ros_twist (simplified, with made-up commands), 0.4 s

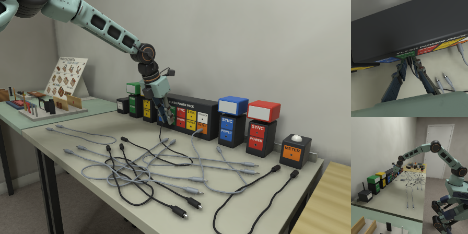R 750 59 55, 43 0 -90, 0 -100 0, 22. Base. Camera 115 -565 312, 71 65 -27, 68 -74 2

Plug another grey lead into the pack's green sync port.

twist: {linear: {x: -0.018, y: -0.004, z: 0.023}, angular: {x: 0.00, y: -0.01, z: 0.01}}
gripper: {position: 0.022}
cmd_vel: {linear: {x: 0.000, y: 0.000}, angular: {z: 0.000}}
